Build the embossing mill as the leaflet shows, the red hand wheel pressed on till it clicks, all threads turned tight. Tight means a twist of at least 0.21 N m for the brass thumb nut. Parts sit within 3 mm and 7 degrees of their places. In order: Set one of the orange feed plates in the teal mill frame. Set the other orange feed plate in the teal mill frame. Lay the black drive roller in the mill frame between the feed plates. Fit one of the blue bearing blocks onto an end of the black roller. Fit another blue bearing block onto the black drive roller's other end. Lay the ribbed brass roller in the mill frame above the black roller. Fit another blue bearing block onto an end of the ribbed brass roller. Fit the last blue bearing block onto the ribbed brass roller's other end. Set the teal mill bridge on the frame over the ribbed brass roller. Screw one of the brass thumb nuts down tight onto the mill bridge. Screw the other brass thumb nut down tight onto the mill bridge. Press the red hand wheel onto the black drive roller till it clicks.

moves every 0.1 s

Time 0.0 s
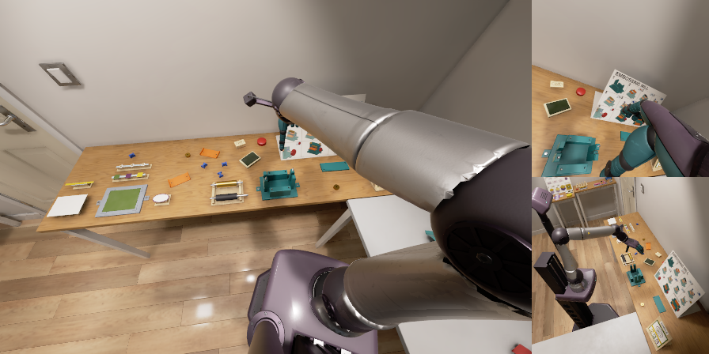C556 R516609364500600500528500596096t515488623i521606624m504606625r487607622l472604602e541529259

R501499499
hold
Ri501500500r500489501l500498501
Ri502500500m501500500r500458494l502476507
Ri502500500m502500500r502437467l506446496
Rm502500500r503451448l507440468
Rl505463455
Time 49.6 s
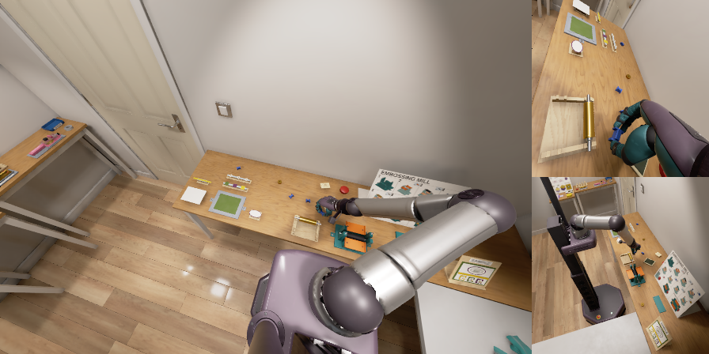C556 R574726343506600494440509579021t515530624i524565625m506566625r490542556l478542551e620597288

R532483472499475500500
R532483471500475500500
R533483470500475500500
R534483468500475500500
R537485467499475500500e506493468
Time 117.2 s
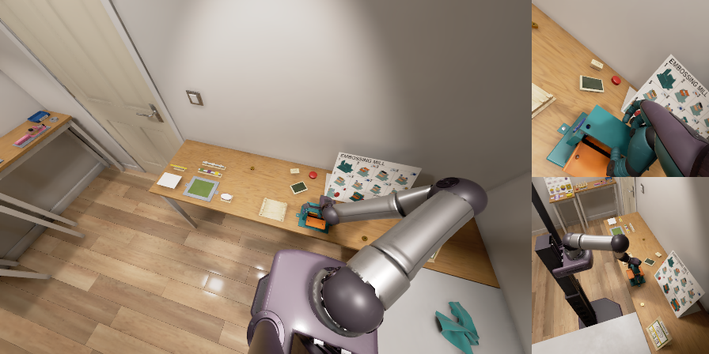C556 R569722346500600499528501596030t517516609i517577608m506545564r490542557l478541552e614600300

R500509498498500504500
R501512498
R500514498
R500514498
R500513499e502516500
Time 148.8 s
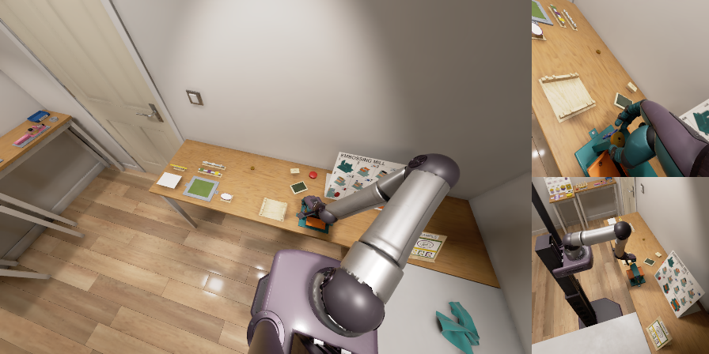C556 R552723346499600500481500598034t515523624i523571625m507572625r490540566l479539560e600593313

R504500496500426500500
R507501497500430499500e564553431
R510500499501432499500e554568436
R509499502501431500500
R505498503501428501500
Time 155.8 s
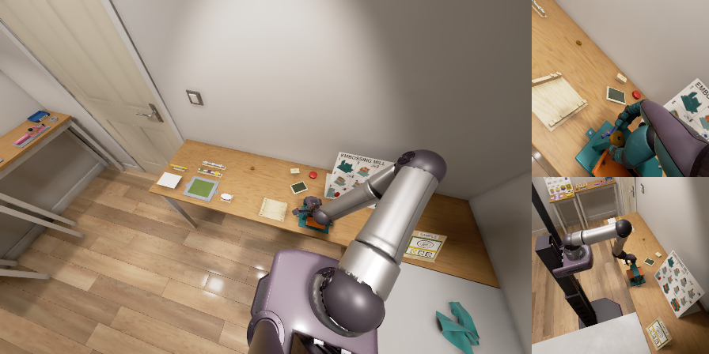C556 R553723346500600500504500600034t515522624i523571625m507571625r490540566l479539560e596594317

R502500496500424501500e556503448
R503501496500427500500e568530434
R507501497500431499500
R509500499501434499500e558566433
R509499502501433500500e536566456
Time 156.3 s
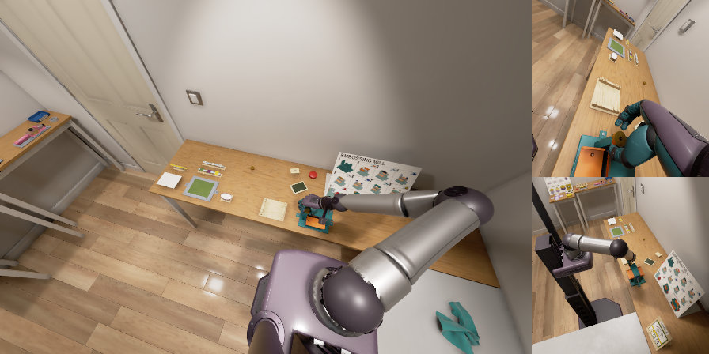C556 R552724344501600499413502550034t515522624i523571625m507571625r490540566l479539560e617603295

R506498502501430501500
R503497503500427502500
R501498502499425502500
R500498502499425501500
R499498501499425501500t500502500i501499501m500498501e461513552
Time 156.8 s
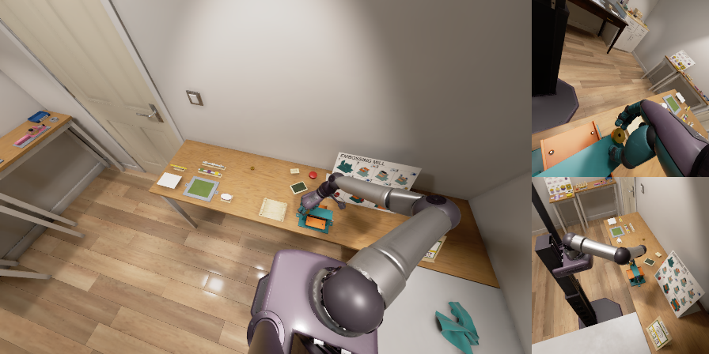C556 R554724345501600501411501454034t515522624i523571625m507571625r490540566l479539560e616621298

R498498501499425500500t501511498i500496500m499496499r500500498l500501499
R498498502499431500500t500505500i500496500m500495500r500500499l500501500
R498498502499450500500t500503500i500495500m500495500
R498498501499471500500t499497500i500496500r500500501
Rt500507498i500497499m500497499l500500499
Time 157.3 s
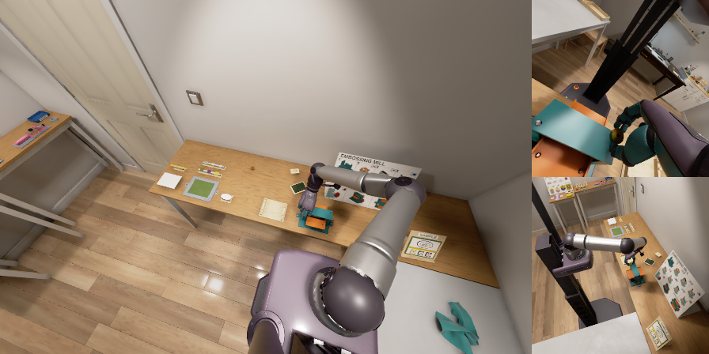C556 R554724345500600501466501406024t515526624i524565626m506566625r490540566l479540560e603621314

Rt501519494i499492497m499493496r500500497l500500498
Rt503528490i498488495m499489494l501500497
Ri498487496m499489495
Rt503527490i498486495m500488495r500500497l501500498
Rl500500498
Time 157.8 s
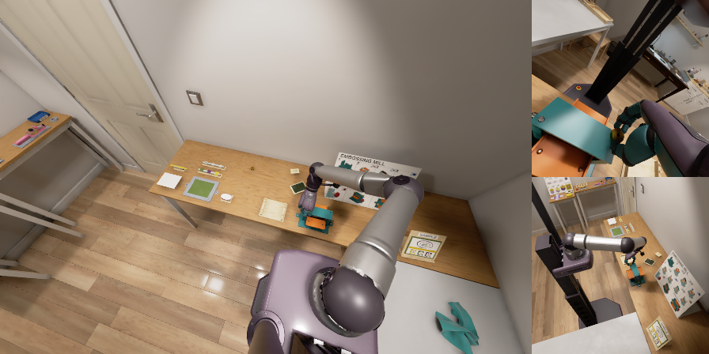C556 R554724345500600501468501405019t516530623i524564625m506564624r490540562l479540556e601621315

Rt502526491i498486496m500488496r500500497l500500498
Rt502524491i498488496m500489496r500500497l500500498
Rt502522492m500490496l500501498
R500499499500506500500t501518494i499490497m500492497r500501497l500501498
R500499499500526500500t501516495i499491497m500493497l500501498e517505484
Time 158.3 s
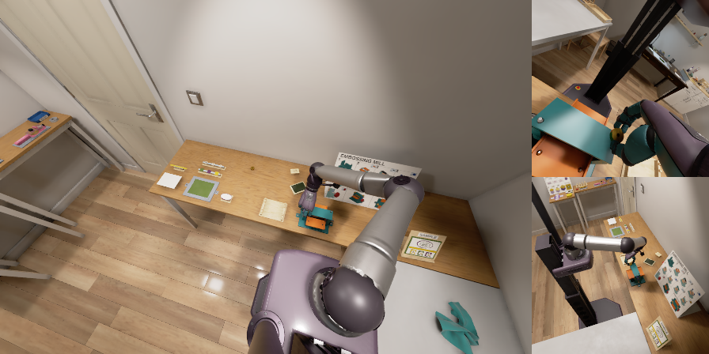C556 R553724345500600501467501406019t516530624i524564625m506564625r491540558l479541553e602621315

R500499499500547500500t501515496i499492498l500501498
R500499498500562500500t501514496i498493498m500494498r499501499
R500499499500569501500e541502451
R500499499500571501500m500495498r499502499
R500499499500572501500m500494498
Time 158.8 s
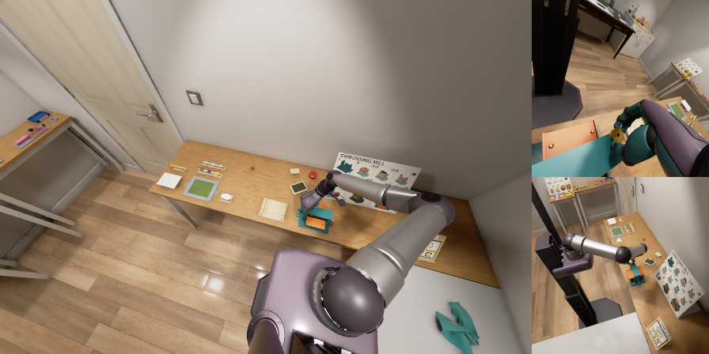C556 R553724345501600500407501463020t515529624i523564625m506565625r490542556l478542551e615622301

R500499499500572501500t501515496
R500499499501572501500
R499499499501571501500
R498499499501570501500
R497499499501570501500
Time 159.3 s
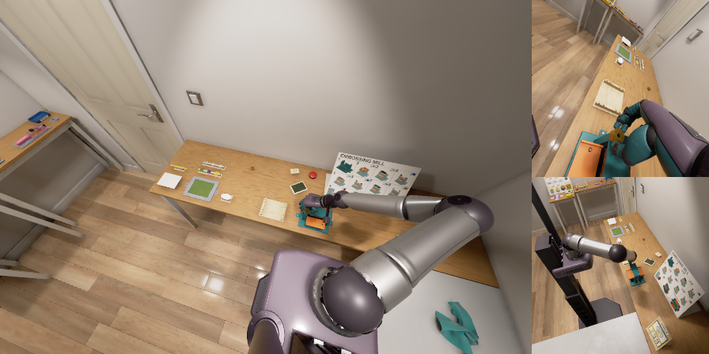C556 R553724345501600499412501548020t514529624i523564625m506565625r490543556l478542551e620608292

R498498500501571501500t504516495e443446562
R499498501501572500500
R501498501501572499500t506517495i500497499e447487552
R501499500500572498500
R501499499500567497500t504512497i500498500m500497499e464515536
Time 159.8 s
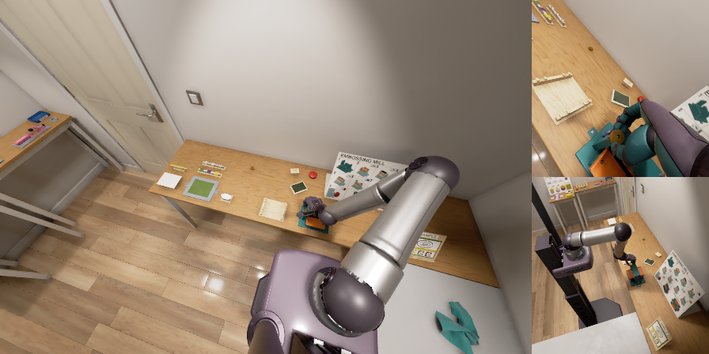C556 R553724345497600500501500600021t513528624i524563624m506564625r490543556l478542551e601595312

R501499498499549497500t501503500i499499500m500499500
R500499498499528497500t499498500i499501500m500501500
Rm500501500
R500500498500504499500t503509499i500497500m500496499r500497510l501497508
R500500498500502500500t504520495i500491498m499491497r500498507l501498506
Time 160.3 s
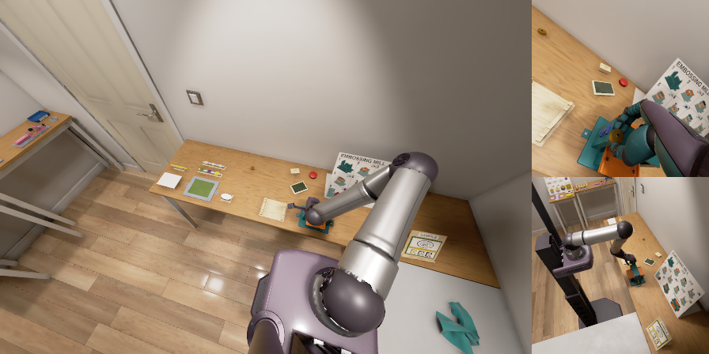C556 R554723345500600500534500594022t513528624i524565625m507565625r490540561l479539555e595598318

R499500499500502500500t504524493i499488497m499488496r500500502l500500502
R499500499500503500500t504526491i498487496m499487495r500500497l501501498
R500500500500503500500t504528489i497485495m500486494r500500497l501501498
R500500499500503500500t505532487i497484494m500485493r500501497l500501498
R500500499500503500500t506535485i497483493m499483492r500501497l500500498
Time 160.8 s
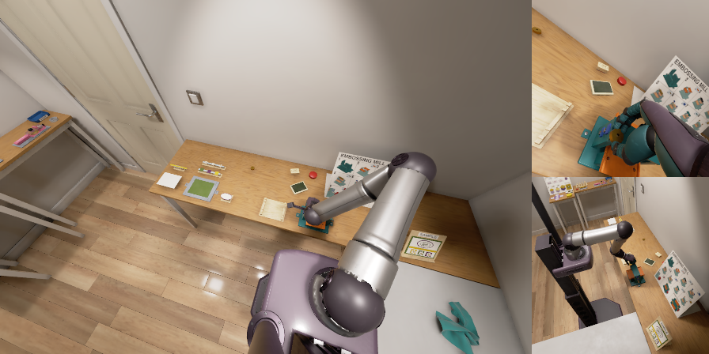C556 R553723345500600500537500593019t513530624i524563625m507564625r490541559l478541554e594598319

R500500499500503500500l500500498
R500500499500503500500r500501498l500501498
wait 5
R501500499
hold
hold
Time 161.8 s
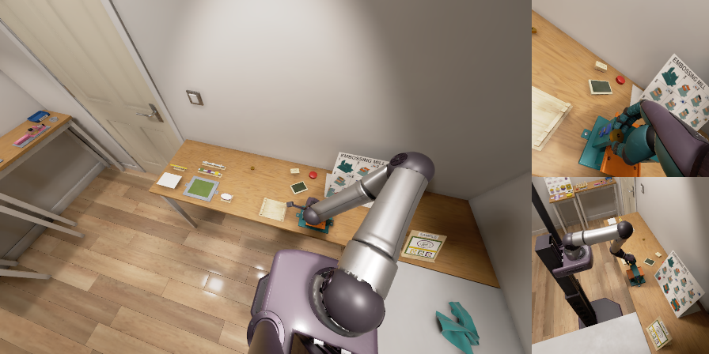C556 R553723345500600500540500592019t513530624i524563625m505564625r490542556l478542551e594599319

R501500499500512500500
R501500499500524500500
R500500499500533500500
R500500499500537500500e492518509
R500500500500538500500
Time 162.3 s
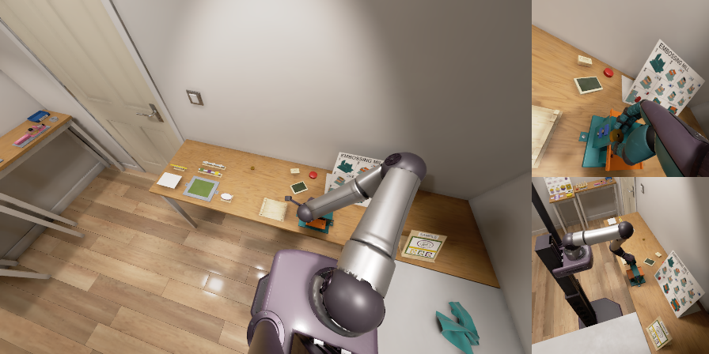C556 R554723345500600500560500580019t513530624i524563625m505563625r490542556l478542551e592602322

R500500500500538500500
R500500500500538500500
R500500500500538500500e495521505
R500500499500538500500
R501500499500538500500
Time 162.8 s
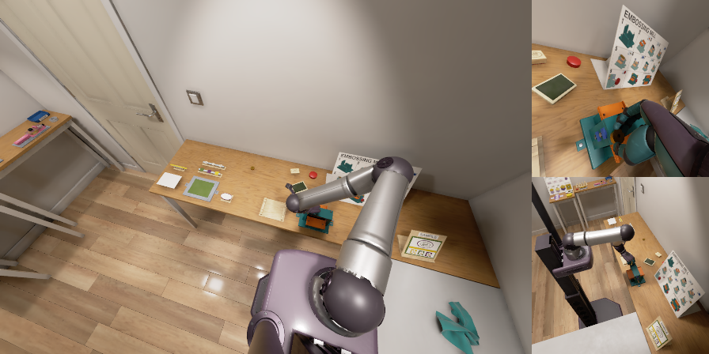C556 R553724345499600500594501535018t508530624i524562624m505564625r490542556l478542551e590610324

R501499500500538500500t512535485i497484494r500501499
R501499500500538500500e501520500
R501499500500538500500t516534485i497484494
R501499500500537500500
R501499500500527500500t518534485
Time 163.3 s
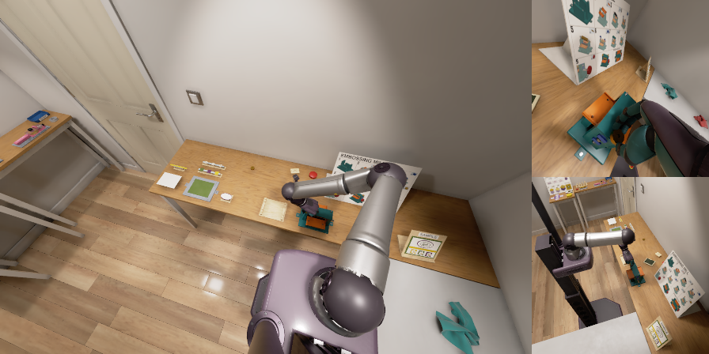C556 R554723345500600500599500484016t505532623i524561624m505563625r490543556l478542551e590617324

R501499500500516500500
Rt520534485i496484494
hold
Rt521534484i496483493m500482492
hold
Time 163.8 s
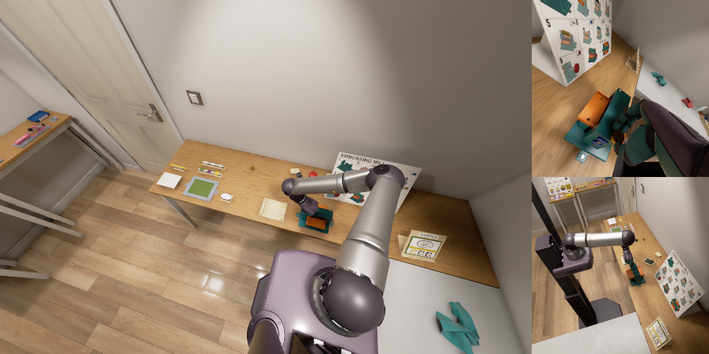C556 R554723346500600500596500471017t507531623i524561625m505564625r490543556l478542551e590618324

hold
R501500500500507500500
R501500500500514500500
R501500500500520500500t518535483
R501499499500521500500
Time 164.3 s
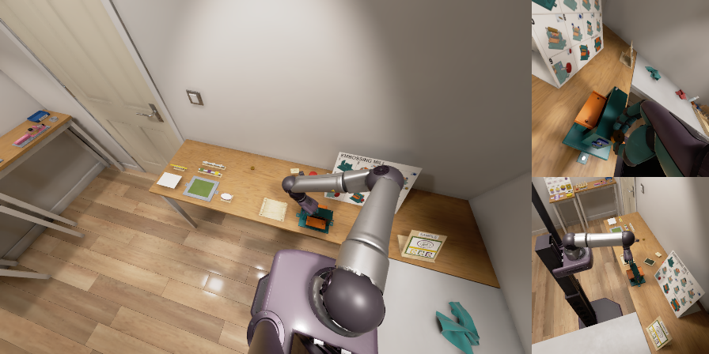C556 R554723346500600500591500459018t510530624i524561624m505565625r490543556l478542551e590619324

R501499499500516500500
hold
hold
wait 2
Rt510519494i498491497m500490496
Rt500501500i500499500m500499500
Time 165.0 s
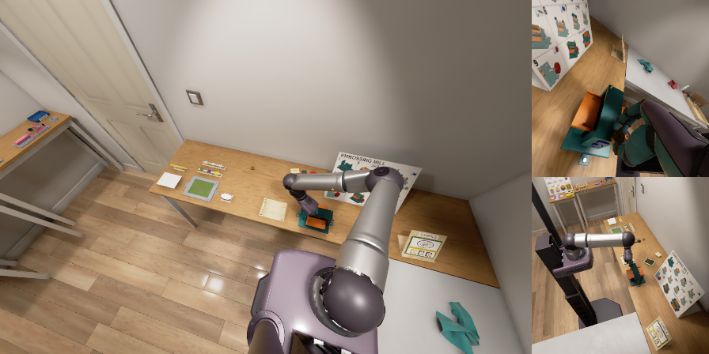C556 R554723346500600500587500450019t510529624i524561625m505565626r490543556l478542551e591621323

Rt500498500i500502500m500502500
Rt501496500i500504500m500504500
Rt503491500i500510500m500509500r500499502l500499501
Rt505492500i500512500r500497503l500500503
Rt504496500i500506500m501503499r500499505l500499504
